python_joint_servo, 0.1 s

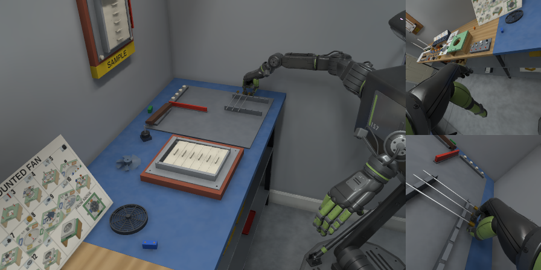R joints 119 121 -118 68 86 -40 -13, 197 -799 834, 7 -6 -100, 76 -64 10, 6, tips 14 32 124, 15 62 126, 6 43 74, -10 40 66, -21 39 60. L joints 95 66 -71 124 74 -89 57, 440 250 1060, 0 0 -100, -100 0 0, 96, tips 15 12 123, 21 -106 124, 4 -106 125, -13 -107 122, -28 -104 102. Torso joints 382. Base. Camera 930 761 1744, -24 -79 -56, -95 31 -3
right.servo_j([2.070, 2.108, -2.054, 1.193, 1.499, -0.706, -0.218])
right.gripper.move(0.006)
right.move_thumb(0.014, 0.032, 0.124)
right.move_index(0.015, 0.062, 0.126)
right.move_middle(0.006, 0.043, 0.074)
right.move_ring(-0.010, 0.040, 0.066)
right.move_little(-0.021, 0.039, 0.060)
left.servo_j([1.661, 1.146, -1.243, 2.170, 1.287, -1.545, 0.990])
left.gripper.move(0.096)
left.move_thumb(0.015, 0.012, 0.123)
left.move_index(0.021, -0.106, 0.124)
left.move_middle(0.004, -0.106, 0.125)
left.move_ring(-0.013, -0.107, 0.122)
left.move_little(-0.028, -0.104, 0.102)
torso.move(0.382)
base.move(0.000, 0.000, 0.000)

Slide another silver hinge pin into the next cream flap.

right.servo_j([2.069, 2.107, -2.050, 1.190, 1.501, -0.709, -0.222])
right.gripper.move(0.000)
right.move_thumb(0.015, 0.036, 0.124)
right.move_index(0.016, 0.055, 0.126)
right.move_little(-0.021, 0.039, 0.059)
